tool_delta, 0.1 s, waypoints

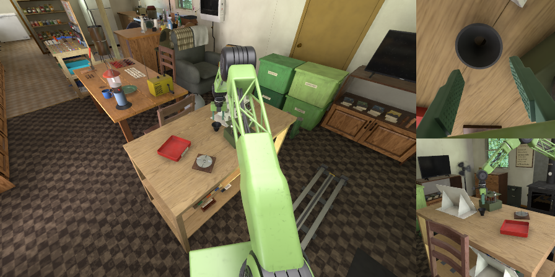R 75 768 1039, 0 100 1, 100 0 0, 60. Base. Head -8 43. Camera 892, 0 68 73, 100 0 0

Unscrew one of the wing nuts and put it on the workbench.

R484512454500499494494 B500500500 E499500
